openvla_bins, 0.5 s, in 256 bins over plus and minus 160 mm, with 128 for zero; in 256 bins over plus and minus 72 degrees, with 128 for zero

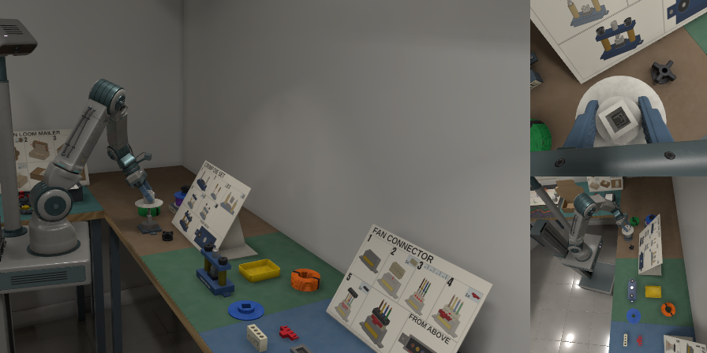R -457 81 2073, 51 82 26, 4 28 -96, 43. Camera 1670, 5 -96 -28

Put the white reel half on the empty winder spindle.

127 145 136 128 128 129 74
